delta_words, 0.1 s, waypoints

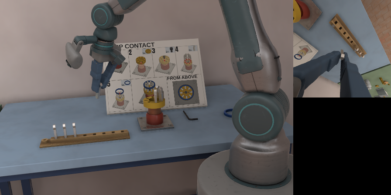R -180 313 1068, -24 95 18, -74 -6 -67, 7. Camera 491, -1 32 95, 100 4 0

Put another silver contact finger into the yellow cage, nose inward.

R right 56 up 19 away 21 tipaway 14 ccw 32 tipright 3 close 7
